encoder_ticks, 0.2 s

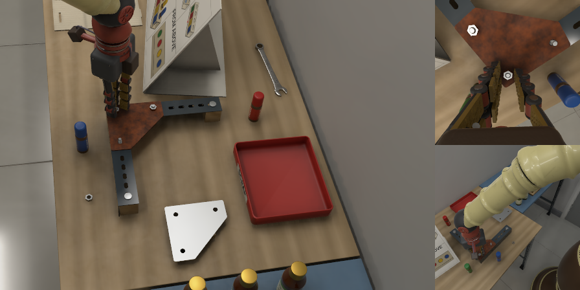R joints -58 24 31 83 0 41 68, 358 517 68, 0 1 -100, -18 -98 -1, 20. Torso joints 198. Camera 634 -288 1079, -4 60 -80, 97 20 11
1393,2321,2397,2996,2052,2518,2820,20,198

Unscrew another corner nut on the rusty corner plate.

1393,2322,2397,2996,2050,2519,3123,20,198
